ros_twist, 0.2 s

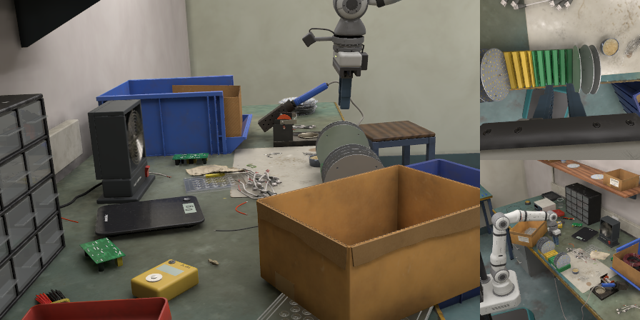R 511 92 963, 8 -8 -99, 34 -93 10, 19. Camera 250 1390 1201, 36 -89 -27, -93 -36 -5

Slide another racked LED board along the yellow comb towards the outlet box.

twist: {linear: {x: -0.078, y: 0.220, z: -0.025}, angular: {x: 0.12, y: 0.15, z: -0.12}}
gripper: {position: 0.019}
